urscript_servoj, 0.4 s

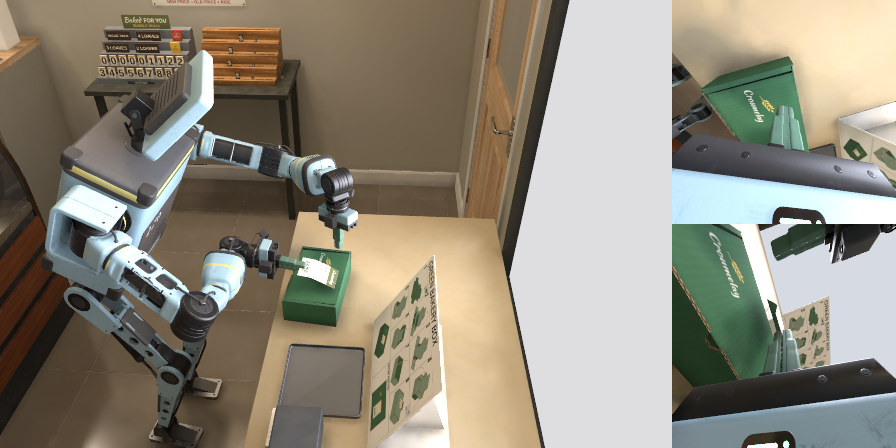R joints 92 23 -100 117 -22 -96 8, 541 -47 136, 99 1 -13, 13 0 99, 0. L joints 101 7 -58 59 63 -101 106, 632 60 144, 3 -11 -99, 88 -47 8, 0. Torso joints 403. Base. Camera 894 -1257 1259, -16 77 -61, 98 18 -2
servoj([1.5991, 0.3962, -1.7488, 2.0350, -0.3780, -1.6830, 0.1309]) # right
rq_move(255) # right
servoj([1.7692, 0.1198, -1.0055, 1.0240, 1.1061, -1.7569, 1.8425]) # left
rq_move(255) # left
set_torso([0.403])
set_base([0.000, 0.000, 0.0000])

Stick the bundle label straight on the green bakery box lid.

servoj([1.5926, 0.3835, -1.7485, 2.0259, -0.3829, -1.6921, 0.1295]) # right
servoj([1.7637, 0.1185, -1.0049, 1.0429, 1.1048, -1.7608, 1.8594]) # left
set_base([0.000, 0.000, -0.0001])
